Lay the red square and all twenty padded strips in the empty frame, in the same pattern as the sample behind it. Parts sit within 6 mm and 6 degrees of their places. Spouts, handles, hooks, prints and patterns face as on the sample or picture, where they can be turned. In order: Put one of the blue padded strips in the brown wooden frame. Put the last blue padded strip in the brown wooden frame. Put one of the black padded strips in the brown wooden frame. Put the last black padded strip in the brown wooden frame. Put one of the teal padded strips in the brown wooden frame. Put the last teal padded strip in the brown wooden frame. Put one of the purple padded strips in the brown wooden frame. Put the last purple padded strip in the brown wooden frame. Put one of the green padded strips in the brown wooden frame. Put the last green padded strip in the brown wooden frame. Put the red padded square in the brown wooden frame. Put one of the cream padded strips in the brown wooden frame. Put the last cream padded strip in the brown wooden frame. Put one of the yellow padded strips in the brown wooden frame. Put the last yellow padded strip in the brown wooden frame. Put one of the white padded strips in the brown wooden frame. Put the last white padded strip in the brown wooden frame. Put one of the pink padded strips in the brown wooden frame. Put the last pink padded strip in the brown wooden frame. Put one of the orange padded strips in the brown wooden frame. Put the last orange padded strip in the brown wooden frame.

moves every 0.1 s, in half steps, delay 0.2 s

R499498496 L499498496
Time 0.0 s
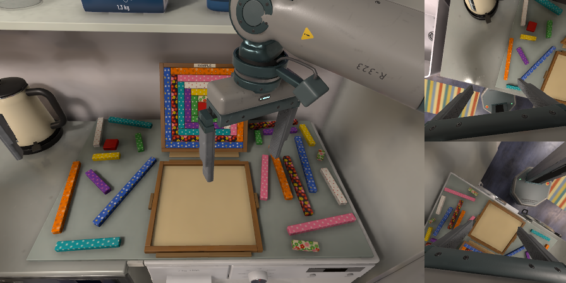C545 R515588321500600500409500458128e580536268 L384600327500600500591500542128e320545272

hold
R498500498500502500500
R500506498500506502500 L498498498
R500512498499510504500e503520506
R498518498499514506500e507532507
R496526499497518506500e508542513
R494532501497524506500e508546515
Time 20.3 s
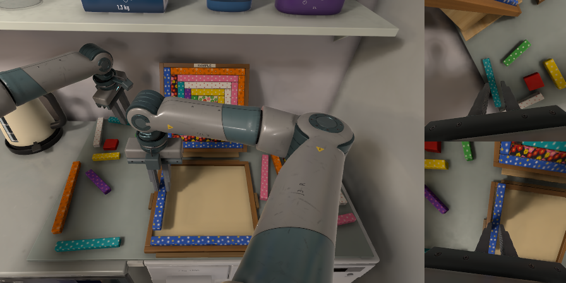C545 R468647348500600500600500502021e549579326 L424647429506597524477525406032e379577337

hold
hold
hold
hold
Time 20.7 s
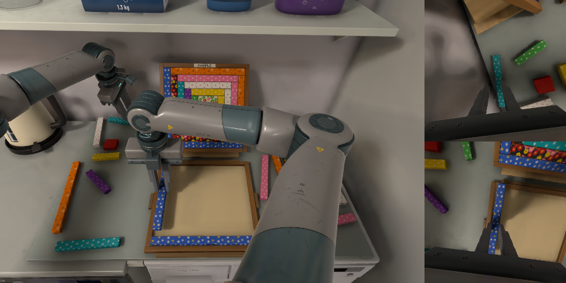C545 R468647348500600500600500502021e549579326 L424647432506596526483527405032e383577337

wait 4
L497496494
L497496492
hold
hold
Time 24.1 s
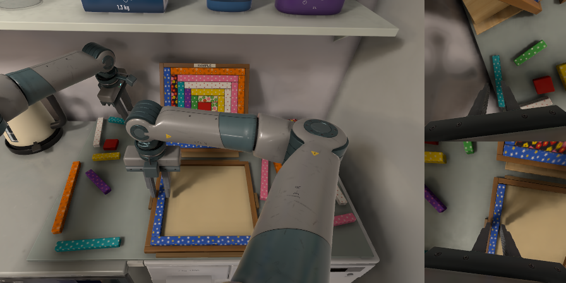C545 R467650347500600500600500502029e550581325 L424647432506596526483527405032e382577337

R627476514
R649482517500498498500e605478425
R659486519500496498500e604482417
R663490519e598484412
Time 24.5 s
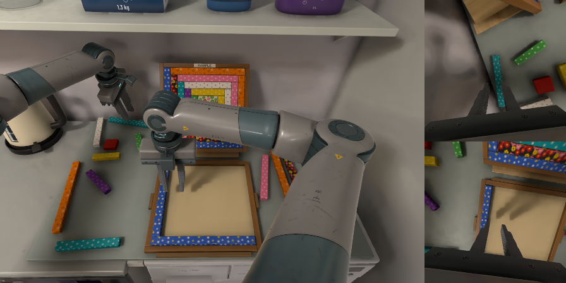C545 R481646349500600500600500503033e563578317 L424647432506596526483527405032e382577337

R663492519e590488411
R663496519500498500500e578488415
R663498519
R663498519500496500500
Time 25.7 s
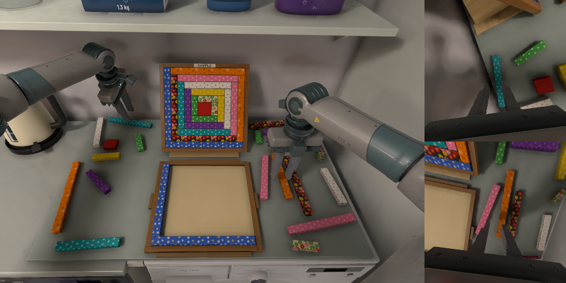C545 R559647361499600500600501508033e594574282 L424647432506596526483527405032e382577337

hold
hold
hold
hold
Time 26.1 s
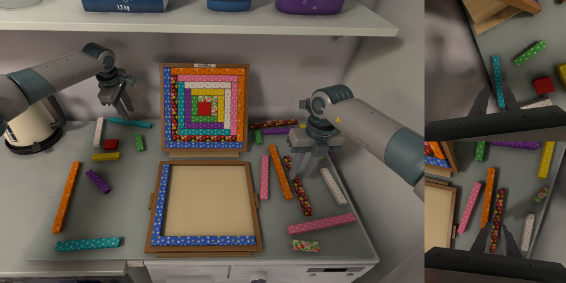C545 R568647362499600500600501509033e594574280 L424647431506596526483527405032e382577337

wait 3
R500510500
R500524500
R502534500498498500500
R500534498 L499498496
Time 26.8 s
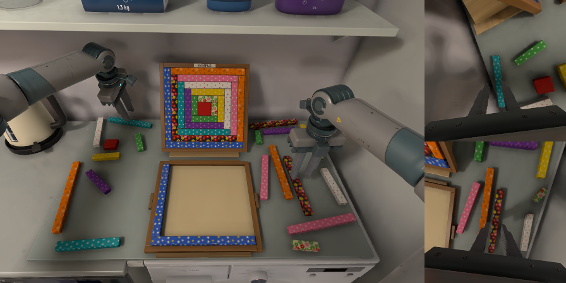C545 R569648362500600500600500509033e594575280 L424647432506596526483527405032e382577337

R500528498
R498520498
R498510498
R498504498502500500477
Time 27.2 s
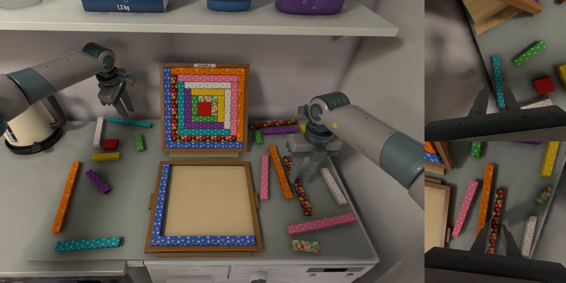C545 R569654362500600499600500509033e594576281 L424647432506596526483527405032e382577337

hold
hold
hold
R498498498
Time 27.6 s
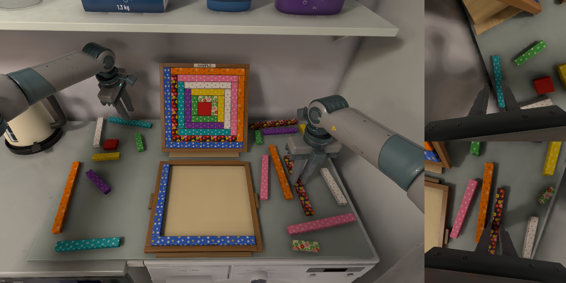C545 R569655362500600500600500509021e594577281 L424647432506596526483527405032e382577337

R498488498
R496476498
R491462493500496498500
R476452485500486500500
R444452468500466500500
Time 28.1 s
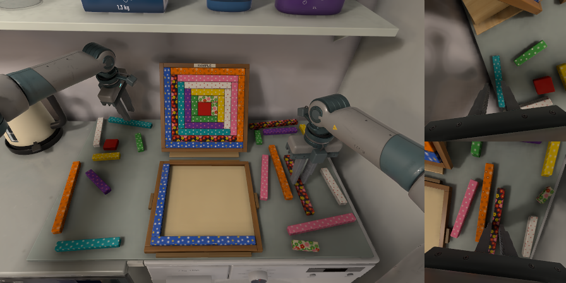C545 R569653362500600500600500510021e594576281 L424647432506596526483527405032e382577337

R410456450500446500500
R378466432498428500500
R357474419498416500500e497490508
R348482414498410500500
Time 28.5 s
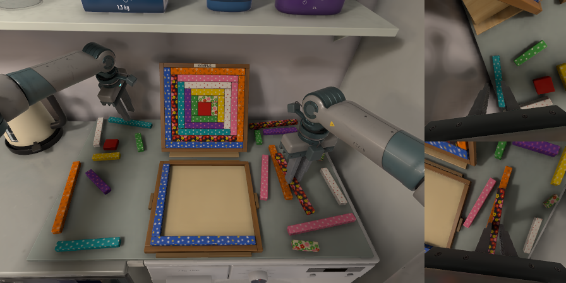C545 R558646356500600501594499533021e595574279 L424647432506596526483527405032e382577337

R344488411498408502500
R344494411498406502500
R344500411498406502500
R344506411498406502500
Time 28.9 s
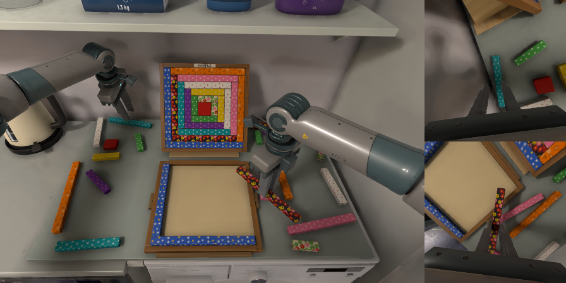C545 R534644342501600501567499574021e594573282 L424647432506596526483527405032e383577337

R346510412498408502500e449514580
R357512419498416502500e445514584
R378512430498428502500e446512578
R412510448500448502500
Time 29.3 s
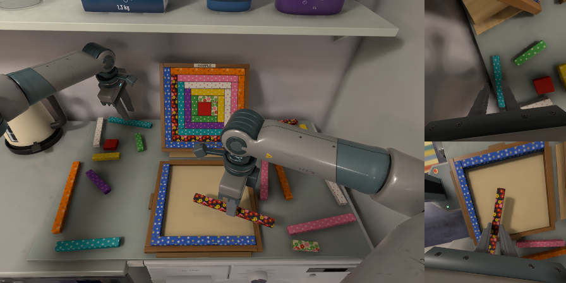C545 R510645328501600500522499597021e587575293 L424647432506596526483527405032e383577337

R444506467500466502500
R470502482
hold
hold
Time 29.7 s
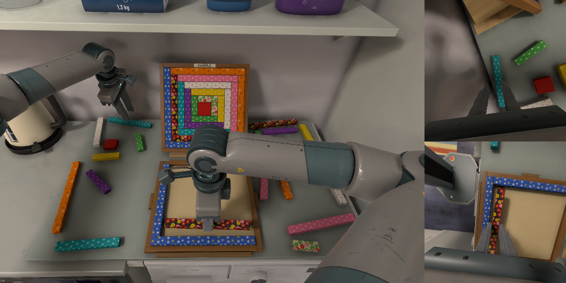C545 R499647322500600500498500600021e581577300 L424647432506596526483527405032e383577337

hold
R498498498
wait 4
R498510498500500498500
R497524496
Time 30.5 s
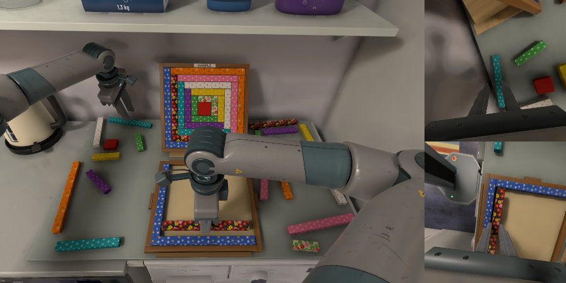C545 R498647321500600500498500600021e581577300 L424647432506596526483527405032e383577337

R495530493
R493528493
R491518491
R489510489
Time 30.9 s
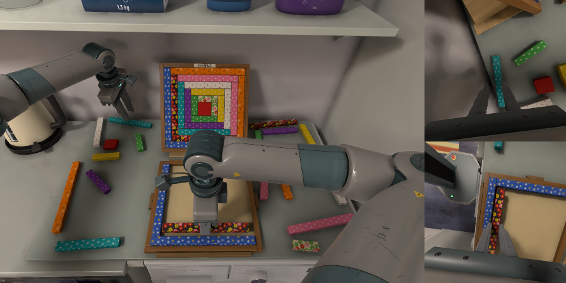C545 R498650321500600500498500600021e580579301 L424647432506596526483527405032e383577337

R489504491
R493502493500500500510
R495500495500500500508
R499496496
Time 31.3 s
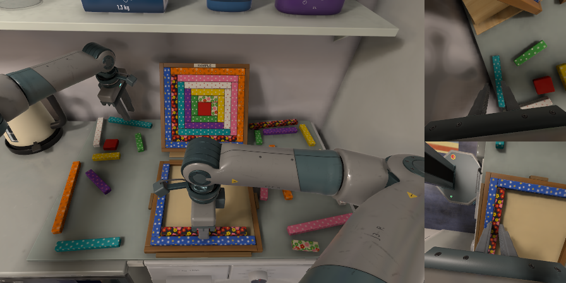C545 R497652320500600500497500600023e579581302 L424647432506596526483527405032e383577337

R499488496
R501478496500502500500
R504472497500508500500
R517468496502522500504
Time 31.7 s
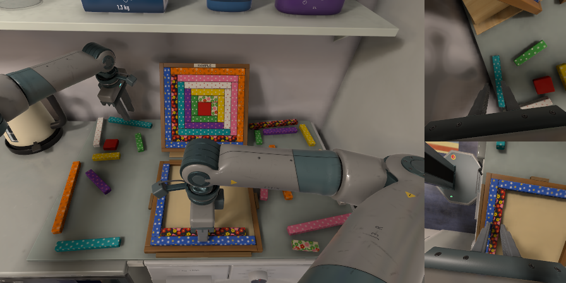C545 R497652319500600500498500600029e579581302 L424647432506596526483527405032e383577337

R543472495506552499500
R573478495510582499500
R601484501514608500500e569484402
R616486509516622504500e574482382
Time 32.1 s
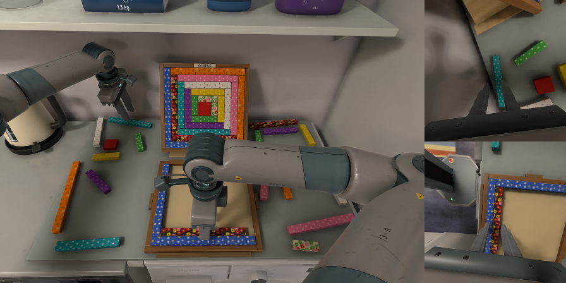C545 R501647319500600502514498599033e584578296 L424647432506596526483527405032e383577337

R622488524517626506500e566484381
R622490538517626508500e555484390
R614492557517620508500
R606492572519616511500
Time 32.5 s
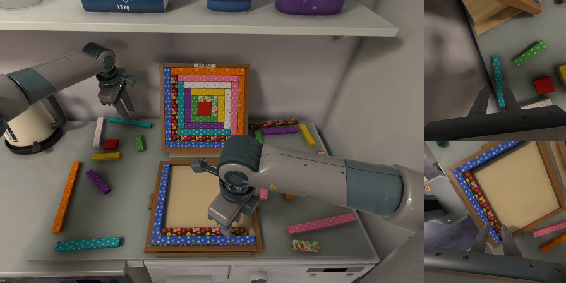C545 R519646322502600509571492570033e596575277 L424647431506596526483527405032e383577337

R594492587519610512500
R584492598518606514500
R573494608518600516500
R564494615516594516500
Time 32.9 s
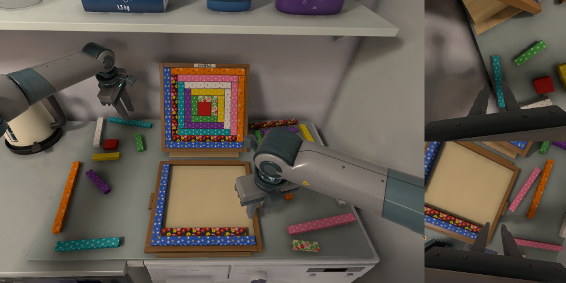C545 R536645334503599517599494512033e599574269 L424647432506596526483527405032e383577337

R553496620516588516500
R542496624516582516500e477510555
R534496625516578516500e471508565
R528496629516574516500
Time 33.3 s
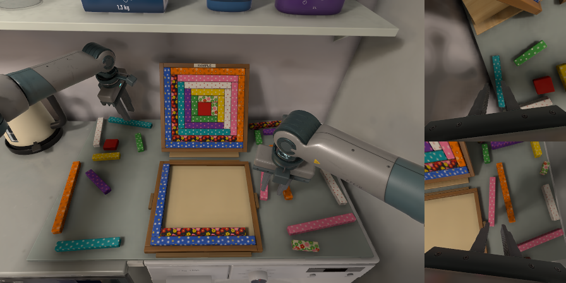C545 R546644352504597523592505460033e598576273 L424647432506596526483527405032e383577337

R522498628514568514500
R517498631514562514500
R513500631514556514500
R509500630512552514500
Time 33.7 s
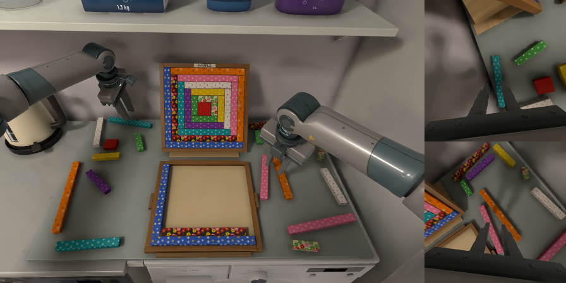C545 R551644373506596528567517428033e592578284 L424647432506596526483527405032e382577337

R505502630512546514500
R501502631511542511500
R499504631511538509500e421514597
R495504630509532509500e413508598
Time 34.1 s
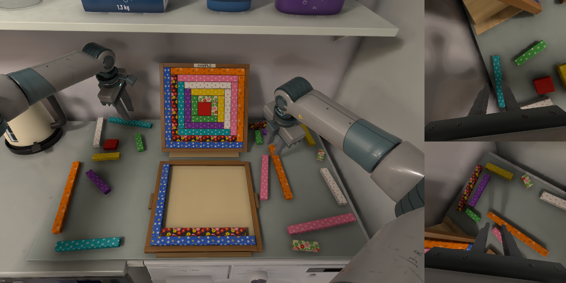C545 R553645391506595531545525414033e586580294 L424647432506596526483527405032e382577337

R493504630509526507500
R492504628507522507500
R491504618505516505500
R491504600504512502500
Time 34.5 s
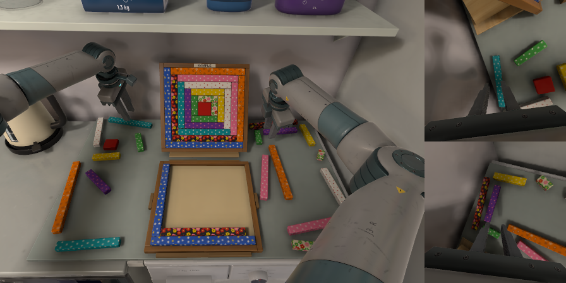C545 R553646415507594534524531408033e569582312 L424647432506596526483527405032e382577337

R491502571
R490498543
hold
hold
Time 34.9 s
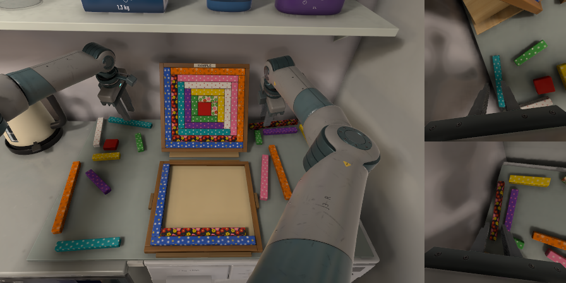C545 R552648431507594534516533407033e555581322 L424647432506596526483527405032e382577337

R496496501502500498500
hold
hold
hold
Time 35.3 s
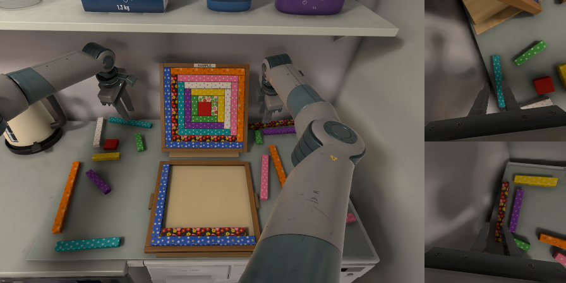C545 R552647433507593535517533407033e553581323 L424647432506596526483527405032e382577337

hold
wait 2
R499496494
hold
hold
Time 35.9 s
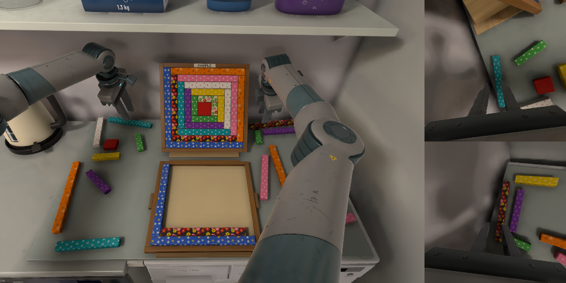C545 R552647433507593535517534407033e553581323 L424647432506596526483527405032e382577337

hold
hold
R501510494498496500500
R503526490498494500500
R504536488496492498500
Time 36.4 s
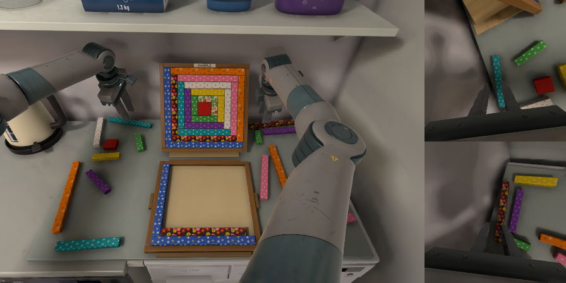C545 R552648432507593535517533407033e554581323 L424647432506596526483527405032e382577337

R504536488498492498500
R501528492
R499522494
hold
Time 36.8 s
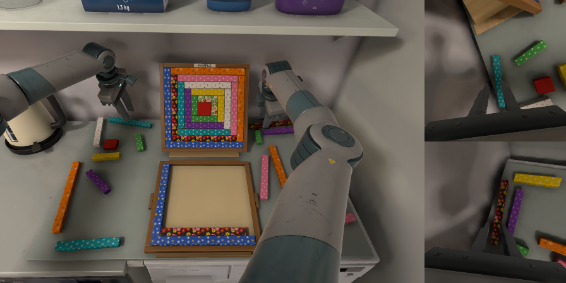C545 R553654431507594534521532408033e553584323 L424647432506596526483527405032e382577337

R497504496500500500477
hold
hold
hold
